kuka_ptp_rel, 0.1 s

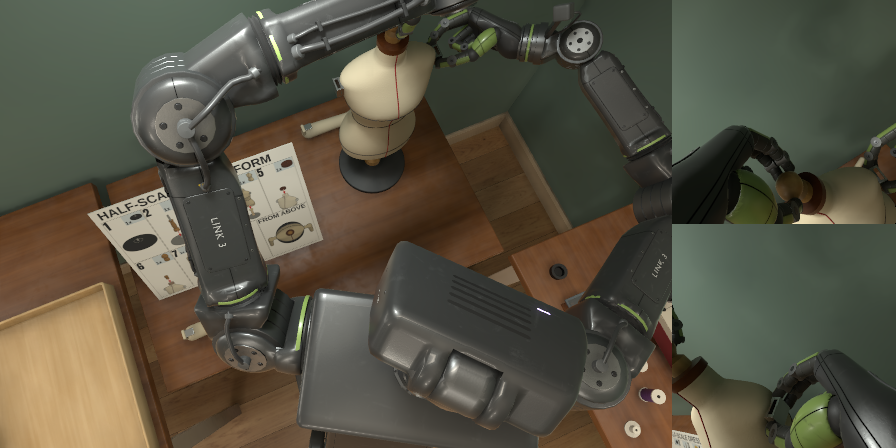R joints 81 36 -75 76 141 -48 14, 547 -8 411, -46 82 -35, 87 49 1, 19, tips 16 28 124, 24 63 125, 6 62 125, -10 43 56, -22 42 51. L joints 144 14 -114 83 104 -91 87, 499 77 541, 0 1 -100, -86 -51 -1, 25, tips 15 -27 124, 24 -68 125, 6 -66 125, -10 -40 63, -21 -39 57. Torso joints 466. Base. Camera 36 95 1109, 25 5 -97, 13 -99 -1

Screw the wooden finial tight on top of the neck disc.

R: PTP_REL {A1 -0.04, A2 -0.01, A3 0.03, A4 -0.08, A5 0.03, A6 -0.06, A7 -0.07}
R: GRIP(4.7)
L: PTP_REL {A1 -2.27, A2 4.32, A3 3.38, A4 2.02, A5 -0.76, A6 4.33, A7 -11.22}
L: GRIP(10.1)
L: SET_middle({middle_x 0.0, middle_y 1.1, middle_z -0.6})
